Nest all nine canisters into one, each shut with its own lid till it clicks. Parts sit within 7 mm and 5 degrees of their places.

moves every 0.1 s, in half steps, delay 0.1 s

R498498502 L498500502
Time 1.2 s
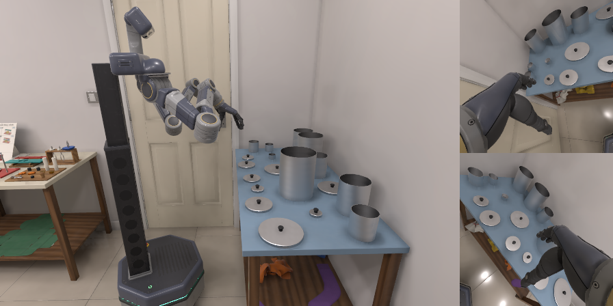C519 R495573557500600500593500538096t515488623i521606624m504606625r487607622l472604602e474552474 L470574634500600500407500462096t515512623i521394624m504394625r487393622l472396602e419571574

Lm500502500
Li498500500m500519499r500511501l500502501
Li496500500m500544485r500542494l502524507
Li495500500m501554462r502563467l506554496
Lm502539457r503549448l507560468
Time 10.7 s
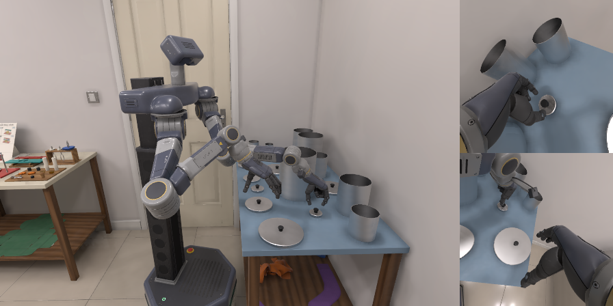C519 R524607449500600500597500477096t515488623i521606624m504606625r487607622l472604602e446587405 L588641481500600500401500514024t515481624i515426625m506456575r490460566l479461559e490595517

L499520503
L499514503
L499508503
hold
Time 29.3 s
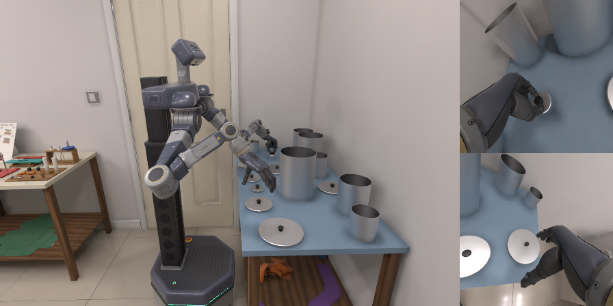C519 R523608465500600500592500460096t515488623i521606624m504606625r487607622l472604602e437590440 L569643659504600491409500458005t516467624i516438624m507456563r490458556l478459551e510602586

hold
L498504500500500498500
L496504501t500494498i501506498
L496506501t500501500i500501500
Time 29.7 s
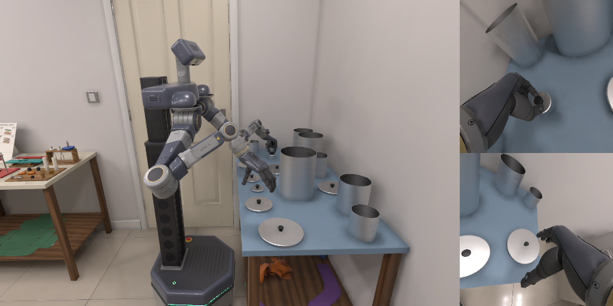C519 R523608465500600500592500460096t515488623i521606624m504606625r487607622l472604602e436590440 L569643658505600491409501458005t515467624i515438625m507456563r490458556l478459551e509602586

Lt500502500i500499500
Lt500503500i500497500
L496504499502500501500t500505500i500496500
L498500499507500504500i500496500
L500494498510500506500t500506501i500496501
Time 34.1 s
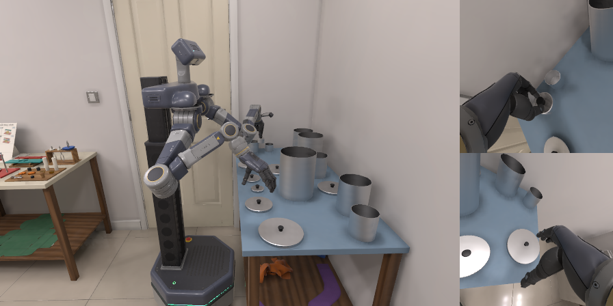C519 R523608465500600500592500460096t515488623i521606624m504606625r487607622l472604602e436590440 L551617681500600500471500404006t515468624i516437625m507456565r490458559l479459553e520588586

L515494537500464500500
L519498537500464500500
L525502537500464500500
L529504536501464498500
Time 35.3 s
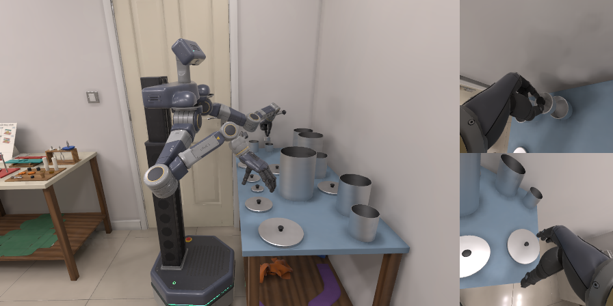C519 R523608465500600500592500460096t515488623i521606624m504606625r487607622l472604602e436590440 L566620701501600501536500407006t515467624i515437625m507456564r490457556l478458551e527578613

Lm500500502
L498500500498500500500r500501501l500501501
hold
L498498499500500500500
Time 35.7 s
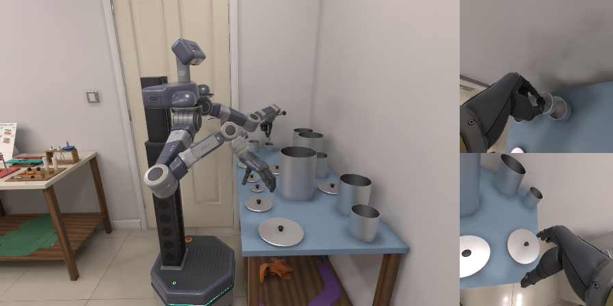C519 R523608465500600500592500460096t515488623i521606624m504606625r487607622l472604602e436590440 L566622701501600500536500407006t515468624i516437625m507456565r490458558l479459552e527578613

L498500499
hold
hold
L503500497e504492499
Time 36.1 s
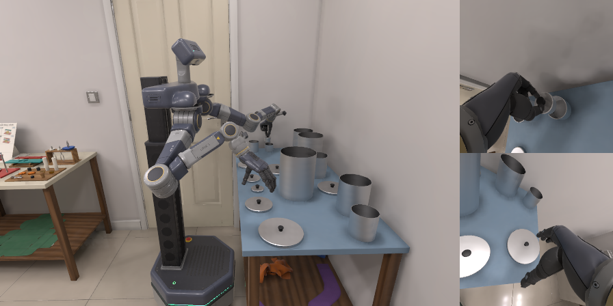C519 R523608465500600500592500460096t515488623i521606624m504606625r487607622l472604602e436590440 L566622701501600500536500407006t515468624i516437625m507456566r490458558l478460553e527578613

L509504496502500501500
L511506495
L509510496
L507514496
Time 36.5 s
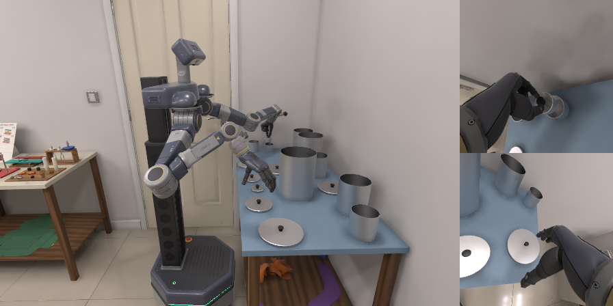C519 R523608465500600500592500460096t515488623i521606624m504606625r487607622l472604602e436590440 L568623700500600501536501407006t515468624i516437625m507456566r490458558l478460553e528578613

L505520497502500500500
L501530498
L500542498
L498546500500500500500
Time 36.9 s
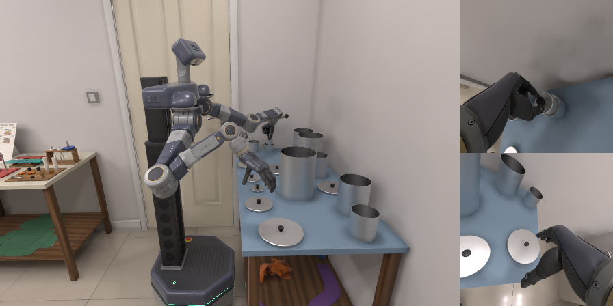C519 R523608465500600500592500460096t515488623i521606624m504606625r487607622l472604602e436590440 L570628699500600502536502407006t515468624i516437625m507456566r490458558l478460553e527580614

L498548500
L498538500
L498528500
L498518500
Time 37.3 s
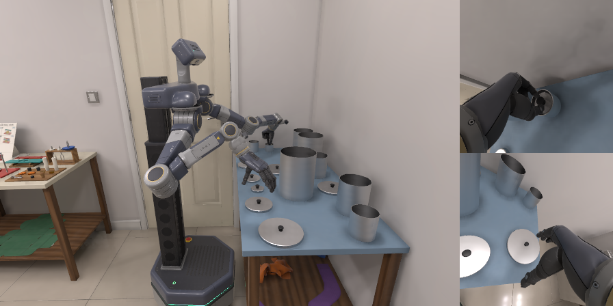C519 R523608465500600500592500460096t515488623i521606624m504606625r487607622l472604602e436590440 L570638699499600502536502407006t515468624i516437625m507456566r490458558l478460553e525584616

L498510500
L498504499
Li501506498l501500501
Lt501493498i501508498l501499500
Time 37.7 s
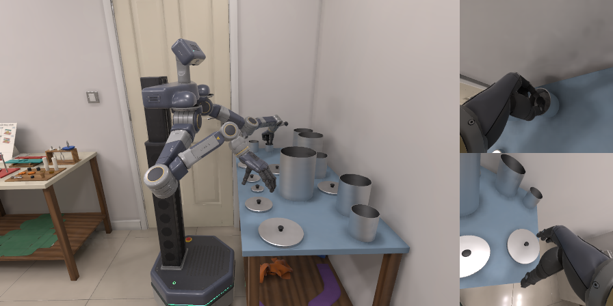C519 R523608465500600500592500460096t515488623i521606624m504606625r487607622l472604602e436590440 L570640700500600502536502407006t515468624i516437625m507456566r490458558l478460553e524585616

Lt501491497i501509497m500500499r500499499
Lt501493498i501507498
Lt500498500i500502500
L498504500t500501500i500499500m500500501r500501501l500501500
L498502500t500502500i500498500
L498498499t500503500i500497500
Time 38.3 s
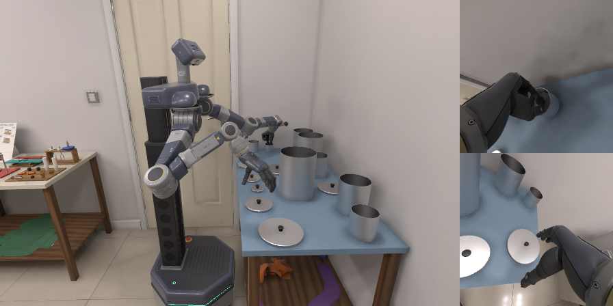C519 R523608465500600500592500460096t515488623i521606624m504606625r487607622l472604602e436590440 L570640700500600502536502407008t515469624i516436625m507456565r490458558l479459553e524585616

L498492499
L498482500498500500500
L498466500t500502500i500501500m500500502r500500501l500500502e510480498
L498454500498500499500i500501500m500499503r500502503e513476493
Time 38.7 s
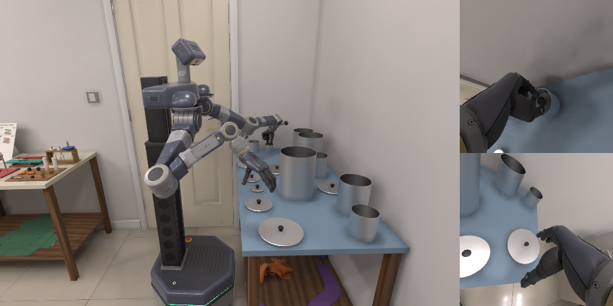C519 R523608465500600500592500460096t515488623i521606624m504606625r487607622l472604602e436590440 L570638699499600501536502407012t515471624i516434626m507456566r490459559l478460553e525584616

L498458499m499499504r500502503
L496470501m500500502r500502503l500500502
L498484500498500500500m500500502r500500502
Li499500500m500500502r500500502l500500502
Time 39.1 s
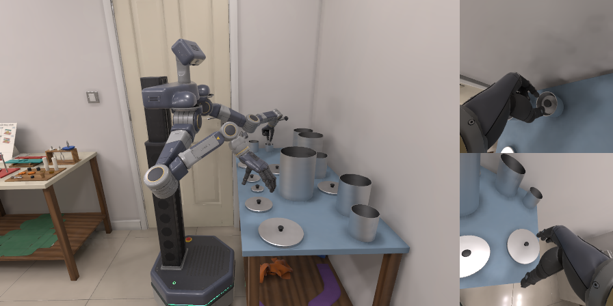C519 R523608465500600500592500460096t515488623i521606624m504606625r487607622l472604602e436590440 L569630699500600500536500407013t515473624i516434626m506455570r490461562l478460555e526580615

Lr500500502
Lm500500502r500500502l500500502
L498498499t500504500i500496500
L499498488502506500500t500508500i500492500r500499501l501501502
L502498475502514500500m500501501r500499501
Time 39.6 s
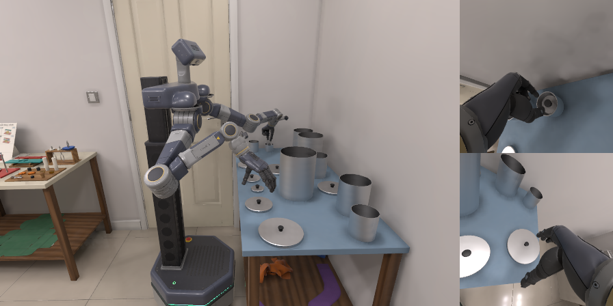C519 R523608465500600500592500460096t515488623i521606624m504606625r487607622l472604602e436590440 L569630699500600500536500407014t515474624i515433626m507455572r490461565l478460558e527580615

L507500459500522500500
L506500447500528500500m500501501
L505500437500532500500
L504500433500536500500e483518428
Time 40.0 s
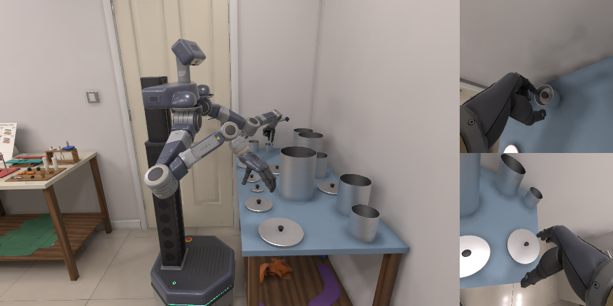C519 R523608465500600500592500460096t515488623i521606624m504606625r487607622l472604602e436590440 L571630691500600500521500402024t515480624i515426626m507456573r490460566l479461559e525584604

L504498431500538500500
L503498429498536500500
L502500430498536500500
L502500432500538500500
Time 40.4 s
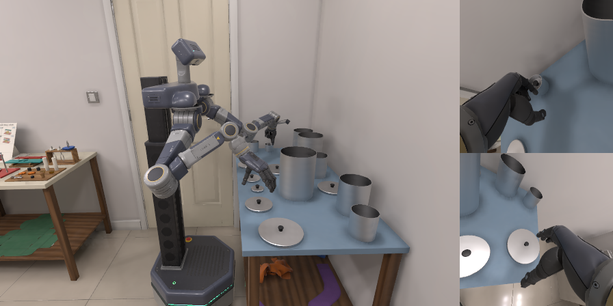C519 R523608465500600500592500460096t515488623i521606624m504606625r487607622l472604602e436590440 L572630676500600500494500400024t515480624i515426626m507456574r490460566l479461559e520588589

L500500432500538500500e468514446
L498500433500538500500
L498500433500536500500
L496500433498536500500
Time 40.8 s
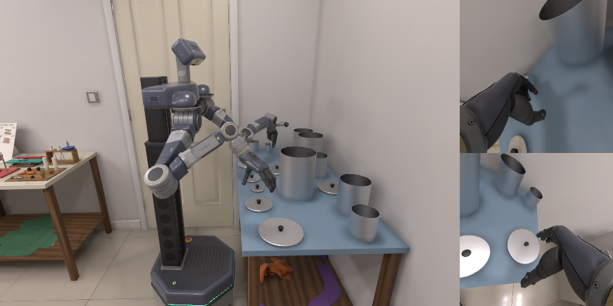C519 R523608465500600500592500460096t515488623i521606624m504606625r487607622l472604602e436590440 L573630660500600501465501406024t515480624i515426626m507456574r490460566l479461559e513592577

L494500433498538500500
L492500434498538500500e463514466
L492500434498538500500e464512470
L492500434500538500500e461514474
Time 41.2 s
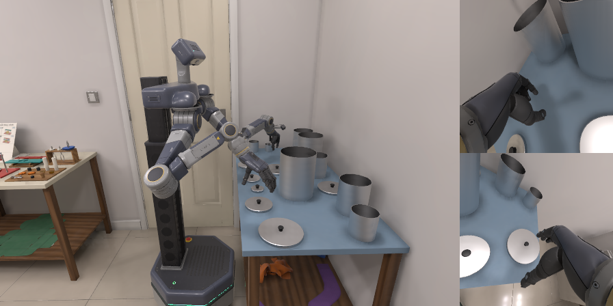C519 R523608465500600500592500460096t515488623i521606624m504606625r487607622l472604602e436590440 L572630645500600500440500420024t515480624i515426626m507456574r490460566l479461559e504596569

L490500434500536500500
L488500435498536500500
L487500437498538500500
L487500437500538500500
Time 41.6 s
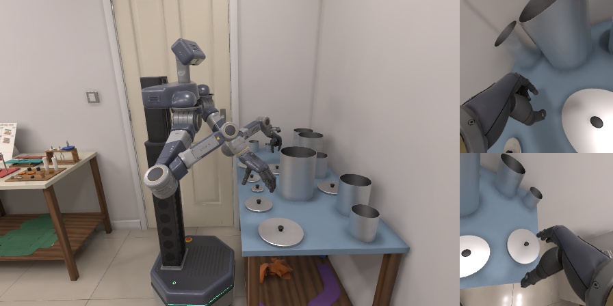C519 R523608465500600500592500460096t515488623i521606624m504606625r487607622l472604602e436590440 L570630630500600500420500440024t515480624i515426626m507456574r490460566l479461559e495600564

L485500436500538500500
L483500436498538500500e467512490
L483500438498536500500
L483500436498536500500
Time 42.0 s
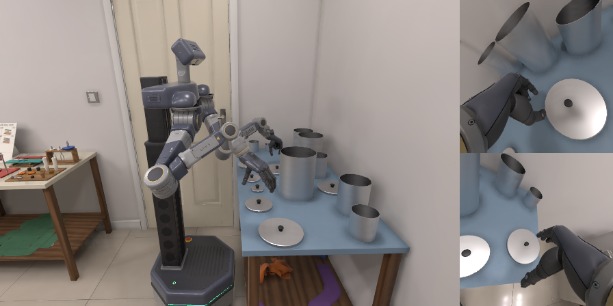C519 R523608465500600500592500460096t515488623i521606624m504606625r487607622l472604602e436590440 L567630616500600501406500466024t515480624i515426626m507456574r490460566l479461559e486604562

L481500437498538500500
L479500439500538500500
L477500440500538500500e469512499
L475500438498538500500e471508499
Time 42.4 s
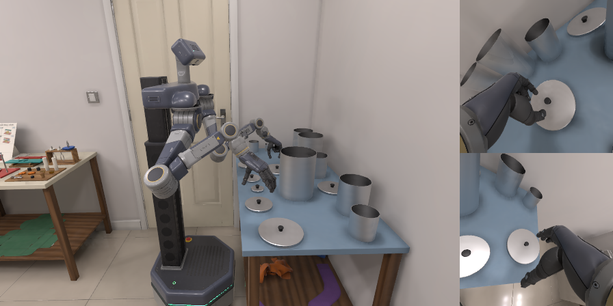C519 R523608465500600500592500460096t515488623i521606624m504606625r487607622l472604602e436590440 L563630601500600501400500493024t515480624i515426626m507456574r490460566l479461559e478608562

L475500438498536500500e474510502
L475500440498536500500e474510504
L473500439498538500500e476510504
L471500439500538500500e477508506
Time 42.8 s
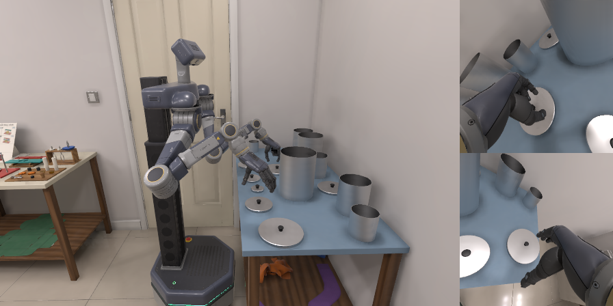C519 R523608465500600500592500460096t515488623i521606624m504606625r487607622l472604602e436590440 L558630587500600500402500522024t515480624i515426626m507456574r490460566l479461559e472610562

L469500440500538500500e477508506
L469498442498538500500
L467498442498536500500
L467500440500536500500
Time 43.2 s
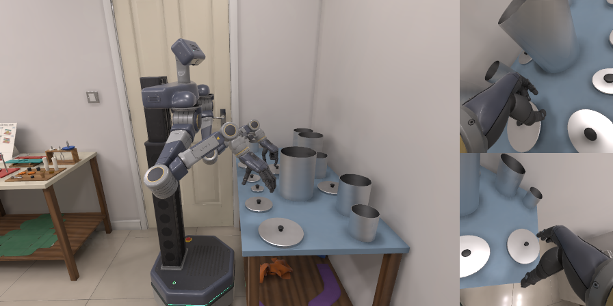C519 R523608465500600500592500460096t515488623i521606624m504606625r487607622l472604602e436590440 L552630574500600500413500549024t515480624i515426626m507456574r490460566l479461559e467612564

L465500441500538500500
L463500441498538500500e485502499
L462500443498536500500
L461500441500538500500
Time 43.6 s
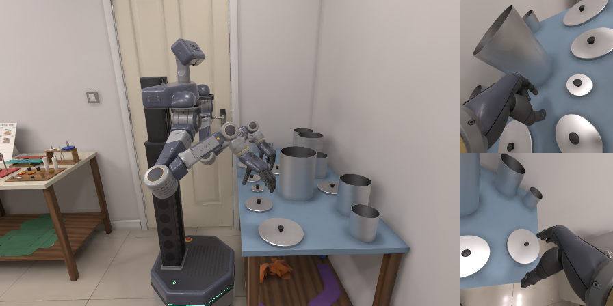C519 R523608465500600500592500460096t515488623i521606624m504606625r487607622l472604602e436590440 L544631560500600500430500572024t515480624i515426626m507456574r490460566l479461559e462613565

L461500441500538500500
L460504444500536502500
L461514448498534500500e484502504
L464528453498532500500
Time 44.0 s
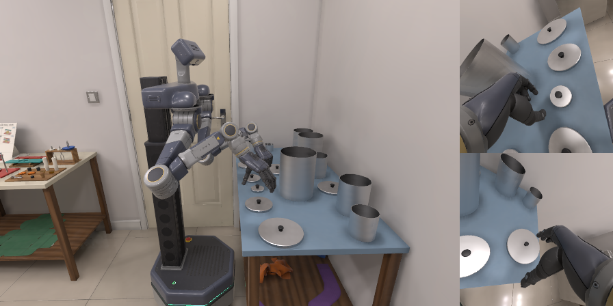C519 R523608465500600500592500460096t515488623i521606624m504606625r487607622l472604602e437590440 L536631547500600501453500588024t515480624i515426626m507456574r490460566l479461559e459614566

L476544471500520500500
L489554490500508500500
L496548501
L499536502e489506513
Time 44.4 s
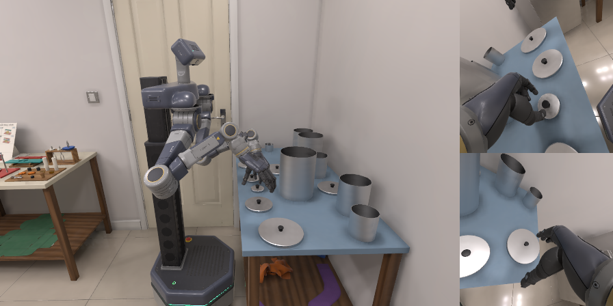C519 R523608465500600500592500460096t515488623i521606624m504606625r487607622l472604602e437590440 L531640540500600501468499595024t515480624i515426626m507456574r490460566l479461559e455617570

L499524502
L498514500
L499508502
L499504502
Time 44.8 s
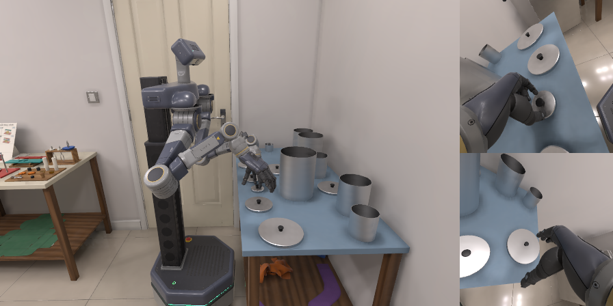C519 R523608465500600500592500460096t515488623i521606624m504606625r487607622l472604602e437590440 L531646540500600500468500595024t515480624i515426626m507456574r490460566l479461559e453618573

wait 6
L499498502
hold
hold
L500502502496500509500t500495500i500505500
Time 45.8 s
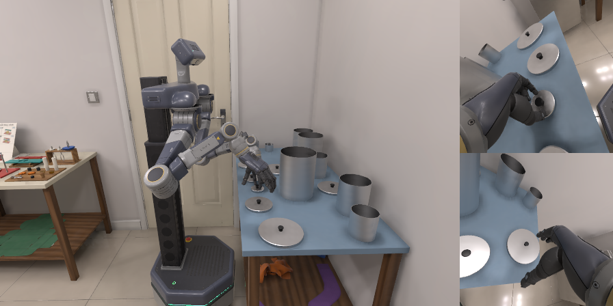C519 R523608465500600500592500460096t515488623i521606624m504606625r487607622l472604602e437590440 L531647540500600500468500595024t515480624i515426626m507456574r490460566l479461559e453618573

L501504504494500518500t500488500i501513500
L500502502495500514500t500488500i501513500
L500500502t500489500i500507500
Lt500501500i500504500
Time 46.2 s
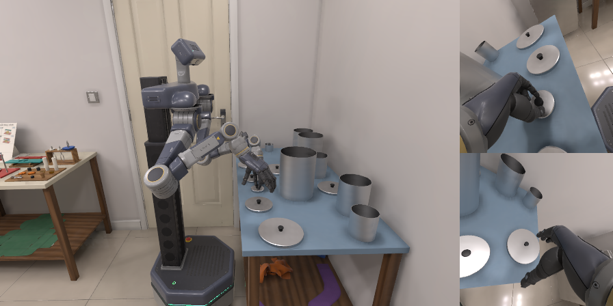C519 R523608465500600500592500460096t515488623i521606624m504606625r487607622l472604602e437590440 L531647540491600497468500595009t515471625i516437626m507456574r490460566l479461559e457617570

L499498502t501497498i501508497r500500499
L499492502500500498500t501491497i502513496m500500497r500500497l500500498
L498482500501500496500t501485495i502513495
L496468501502500493500m500500497r500500497l501500497
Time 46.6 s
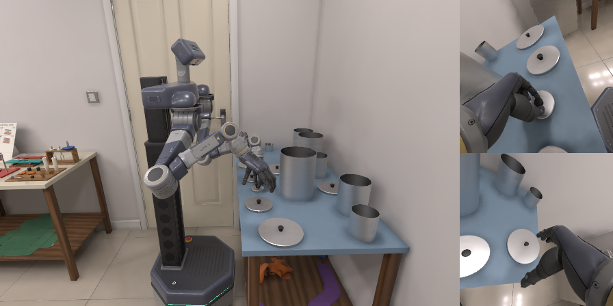C519 R523608465500600500592500460096t515488623i521606624m504606625r487607622l472604602e437590440 L531647540492600497468500595008t515471624i516440625m507456573r490460565l479461559e457617570

L499454504502498491500t502485496i502512496m500500497r500500497
L508452517502490491500t502486496i502513496m500500497l501499498e503492487
L519458535504480493500m500500497r500500497l500500498e505492486
L528470549503470495500e508494490
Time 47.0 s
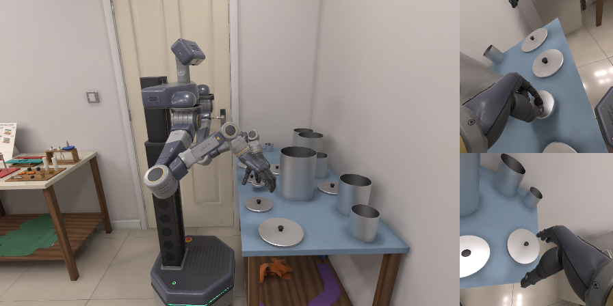C519 R523608465500600500592500460096t515488623i521606624m504606625r487607622l472604602e437590440 L532638542498600499465500594006t514470624i516440625m507456569r491460561l479460555e457616569

L535482559501464498500m500500497r500500497l500500498e511496493
L536490563500462500500e513498495
L536494563500462500500m500500497r499499498l500499498e513498495
L534494564500462500500e515496494
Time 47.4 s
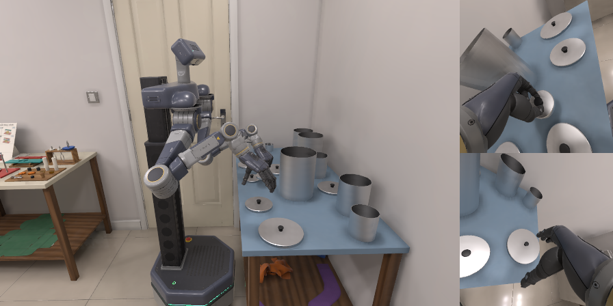C519 R523608465500600500592500460096t515488623i521606624m504606625r487607622l472604602e437590440 L539634553500600500442500582006t514470624i516440625m507456565r491460558l479460553e459615567

L532494564500464500500e515496494
L530494563501464498500t503486496m500499499r500499499l500499499e517494492
L530494563500462498500e519494491
L530492565500462500500e521492493
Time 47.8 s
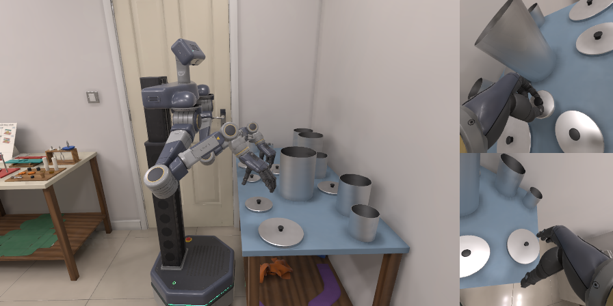C519 R523608465500600500592500460096t515488623i521606624m504606625r487607622l472604602e437590440 L547633567500600500422500562006t514470624i516440625m507456563r490459557l478459552e463614566

L528494565502462500500r500498499e523490492
L526494564502462500500
L524494564500462500500
L522494565500464500500
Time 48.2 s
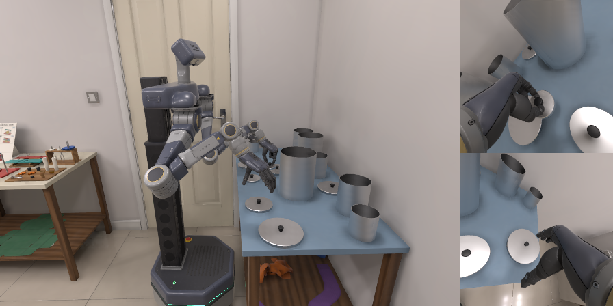C519 R523608465500600500592500460096t515488623i521606624m504606625r487607622l472604602e436590440 L553631581500600500407500537007t515470624i516440625m507455563r490457556l478459551e468612564

L522494567500464500500
L522494567500462500500e531486491
L520494565501462498500e528484489
L518494566501462498500
